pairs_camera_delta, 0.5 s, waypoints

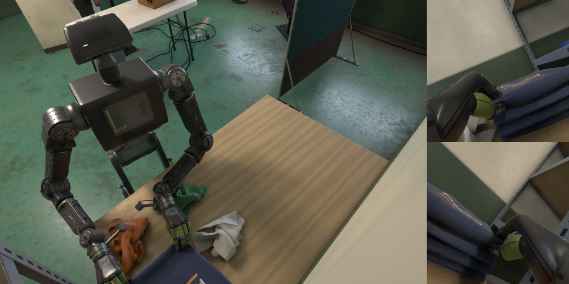R -282 490 863, 49 87 8, 40 -15 -90, 2, tips 18 35 126, 22 53 126, 7 52 127, -13 48 122, -28 49 109. L -127 376 954, 27 96 -5, -40 16 90, 3, tips 14 -34 125, 22 -52 126, 2 -51 126, -13 -49 122, -27 -49 110. Base. Camera 1849, -5 -65 -76

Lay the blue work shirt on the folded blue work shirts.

R: position x=-3 y=+3 z=+6 rotation rx=-1.1 ry=+0.6 rz=-0.5 grip=-2 thumb thumb_x=+2 thumb_y=+39 thumb_z=-19 index index_x=-4 index_y=-24 index_z=-11 middle middle_x=-2 middle_y=-12 middle_z=-7 ring ring_x=+0 ring_y=+0 ring_z=+0 little little_x=+0 little_y=+1 little_z=+0 | L: position x=-2 y=+2 z=+5 rotation rx=-1.1 ry=+0.7 rz=-0.6 grip=-3 thumb thumb_x=+6 thumb_y=-39 thumb_z=-18 index index_x=-4 index_y=+22 index_z=-10 middle middle_x=+2 middle_y=+10 middle_z=-6 ring ring_x=+1 ring_y=+5 ring_z=-2 little little_x=+0 little_y=-1 little_z=+0 | base forward=+0 left=+0 turn_left=+0.0
